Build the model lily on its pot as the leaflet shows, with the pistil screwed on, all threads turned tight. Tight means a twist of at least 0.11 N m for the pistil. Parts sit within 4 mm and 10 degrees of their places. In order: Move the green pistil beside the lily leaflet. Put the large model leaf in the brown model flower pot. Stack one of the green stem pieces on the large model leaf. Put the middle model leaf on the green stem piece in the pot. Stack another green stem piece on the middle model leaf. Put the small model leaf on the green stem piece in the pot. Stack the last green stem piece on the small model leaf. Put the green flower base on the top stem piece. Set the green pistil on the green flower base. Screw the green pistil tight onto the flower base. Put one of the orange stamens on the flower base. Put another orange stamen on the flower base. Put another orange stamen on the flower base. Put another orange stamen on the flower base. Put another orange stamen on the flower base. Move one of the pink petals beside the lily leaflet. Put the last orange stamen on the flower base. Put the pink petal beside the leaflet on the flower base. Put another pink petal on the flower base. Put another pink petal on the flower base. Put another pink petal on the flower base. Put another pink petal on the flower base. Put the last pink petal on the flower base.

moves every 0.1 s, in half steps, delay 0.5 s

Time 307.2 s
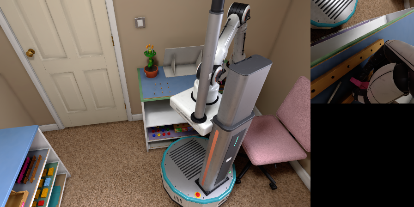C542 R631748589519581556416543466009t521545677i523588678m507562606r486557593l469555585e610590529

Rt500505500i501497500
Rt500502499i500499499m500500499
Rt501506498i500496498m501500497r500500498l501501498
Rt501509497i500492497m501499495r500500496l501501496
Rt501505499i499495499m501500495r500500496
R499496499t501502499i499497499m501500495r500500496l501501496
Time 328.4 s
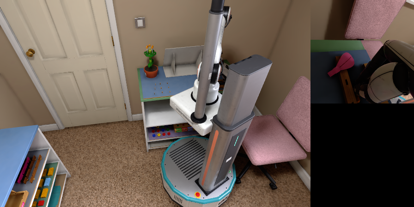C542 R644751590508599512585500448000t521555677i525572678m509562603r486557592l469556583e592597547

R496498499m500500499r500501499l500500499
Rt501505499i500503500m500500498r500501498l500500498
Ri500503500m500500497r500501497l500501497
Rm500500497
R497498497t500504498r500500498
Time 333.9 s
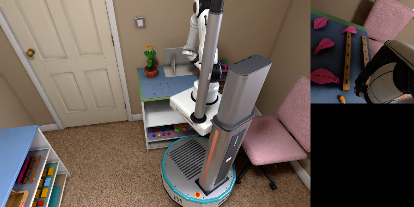C542 R590736586503599512597500476000t520554675i526571678m509562597r486558586l470557578e562581532

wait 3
Rt500498500i500508502
Rt500487503i499524505m500500501
Rt498458505i496554504m500500504r500500502l500500501
Rt500442501i496569497m500500507r500500503l500499502
Rt501444494i498548494m500500507l500499502
Rt502467493i500525494r499500503l500500502
Rt501486497i500510497r499500503l500500502
Ri500505498r500500503l500500502
Rr500500503l500500502
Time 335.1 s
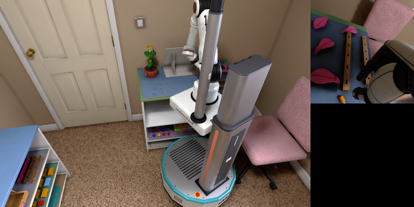C542 R590736586503599512597500476039t519526681i523610683m509562600r486558587l470557579e562581532

Rt500502501r500499502l501500502
Ri499500501
Rl501499501
hold
Ri500499500
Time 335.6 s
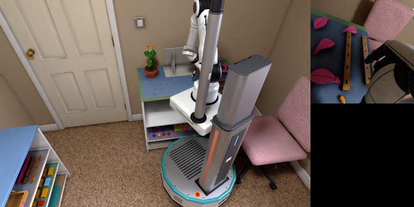C542 R590736586503599512597500476103t521481674i522650676m509562605r486558592l469556582e562581532

R500494500501496501500t501507502i500496502
R501486499502488504500i500495501
R504476498499478507500t500508501i500496500
R504470498499470510500i500498499
R503470500501468511500i500501498
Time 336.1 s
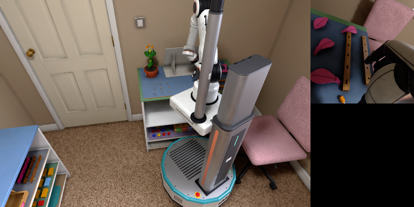C542 R590736586503599512597500476100t521483675i521648677m509562605r486557594l470555584e562581532

R501472501502466510500
R503472503500464508500t500505499i500502498
R503472503502464507500t500502499i500497499
R502476504502464507500t500504500i500494500
R500478503502464504500t500505500i500494500
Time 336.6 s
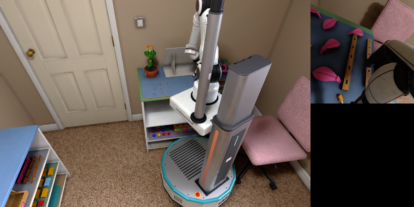C542 R590731586494599512600507494085t521492676i522634680m509562605r486557594l470555584e566575522

R499478504503464503500i500495500
R497480506503466503500t500505500
R498484509503464503500t500505500i500495500
R498490509501464501500t500505500
R498494509499464501500t500505500i500495500
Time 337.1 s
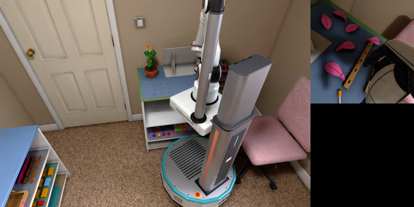C542 R590724587483598509596514525079t521497677i522633678m509562605r486557594l470555584e570570512

R496500510499464501500t500505500
R496506510500464500500t500505500i500495500
R498510509500464500500t500504500
R496512507499464501500t500504500i500494500
R497512506499466501500t500504500
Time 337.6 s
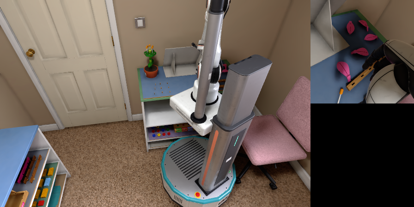C542 R589720589478598502579516559066t521506677i522625678m509562605r486557594l470555584e573568504

R497510506500468500500t500504500i500495500
R499510504501472501500t500504500
R500510503501476501500t500504500
R500510503503476500500i500497500m500500499r500501499
R499512504506470500500t500501500i500497497m499500500r500501500
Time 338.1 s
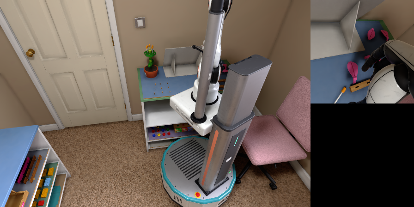C542 R588723591478597493553518583056t521513677i522618678m509562605r486557594l470555584e576569509

R497518503504466501500t500503498i499494491
R497518503504464501500t500505495m500500501
R499520501504464501500t500505493i500496491
R499520501506464503500t500503494i501498494
R499522501506464503500t500505489i501496491
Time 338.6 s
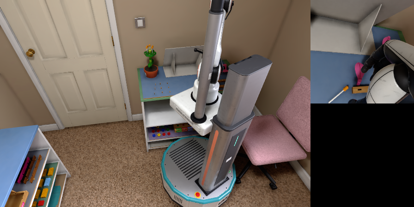C542 R588726592480597488532518593048t521518677i522614678m509562605r486557594l470555584e579571513

R500524500509466502500t501505489i501497494
R499526499509466502500t501505490i501496494
R500526500507466504500t501504493
R499526499509466505500t499501501i500499500m500500499r500500499
R500526497509470505500t500499500i500500499m500500499r500499500
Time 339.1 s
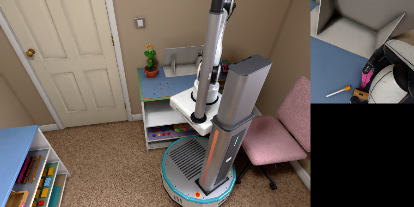C542 R587733592484598486494513599037t522525669i522605664m509562606r486558594l470555584e586576522

R500524497507476504500t501505498i501494499m500499500
R501520499506480503500t502511496i501490499m500500501
R499514499506486503500t501511498i501490500
R499506499t501504499i501495500
Rt500501500i500497500
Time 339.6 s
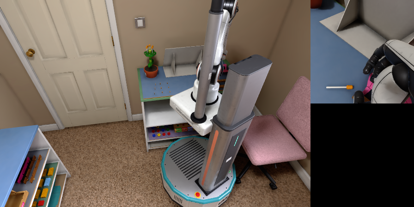C542 R587740593485598489461505592029t522531658i523601658m509562605r486557593l470555584e594584531

Ri500498500
Rt500502500
Rt500499500
R496506499t501502499i501497499m500500498r500501498l500501499
R489522498499500501500t501500500i500499500m500500499r500501500l500500501
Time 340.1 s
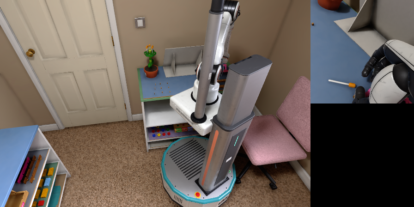C542 R587744593485598491449500586013t524541654i525590657m509562606r486557594l470555584e597587534

R484536497t500503500i500497499m500500499r500500499l500500499
R487538496499500501500i500501500m500500501r500500501l501500501
R490534496i500501500
R496530499
R499524499
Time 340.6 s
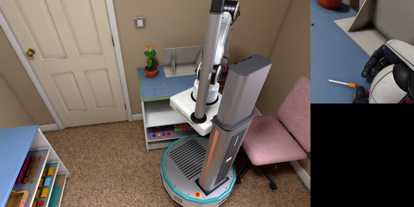C542 R586746592484598491450500586011t525543654i525588656m509562604r486557593l469556584e598589535

R500516497
R500510497
hold
hold
R500502500
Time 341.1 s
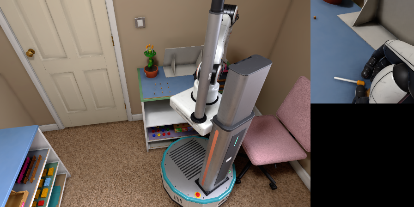C542 R584755592483598490450501586009t524545654i525589657m509562605r486557594l470556585e600595541

R500500500t500502501i500498501
Rt500504501i500496501
Ri500495500
Rt500504500i501495500
Ri501495500
Ri500495500
Rt499503500i500495500
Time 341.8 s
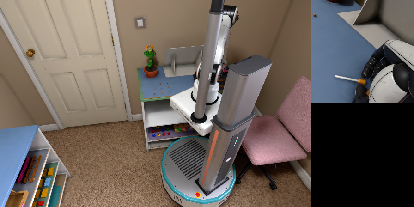C542 R584756592484598490450500586009t525545654i525588656m509562605r486557594l470556585e600596542

Rt499503500i500495500
Rt499499500i500499500
Rt500501499i500498499m500500499r500500499l500500499
R500500497t500503498i501497497m500500496r500500496l500500496
R500494497i501497498m500500495l501500496
